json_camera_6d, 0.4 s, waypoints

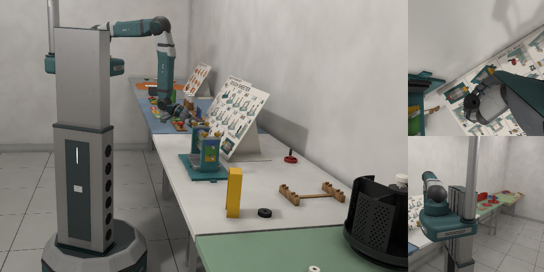R -6 -40 1783, 62 25 -75, 59 49 64, 33, tips 15 22 124, 21 70 125, 4 70 125. Base. Camera 1389, 6 -96 -26
{"arm": {"position": [-0.006, -0.040, 1.783], "rotation": [-0.524, 0.838, -0.154, 0.589, 0.487, 0.645], "gripper": 0.033, "thumb": [0.015, 0.022, 0.124], "index": [0.021, 0.070, 0.125], "middle": [0.004, 0.070, 0.125]}, "base": [0.000, 0.000, 0.000]}

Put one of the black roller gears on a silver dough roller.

{"arm": {"position": [-0.006, -0.040, 1.782], "rotation": [-0.524, 0.838, -0.151, 0.589, 0.485, 0.646], "gripper": 0.018, "thumb": [0.017, 0.043, 0.119], "index": [0.020, 0.057, 0.122], "middle": [0.004, 0.063, 0.123]}, "base": [0.090, -0.009, -0.216]}
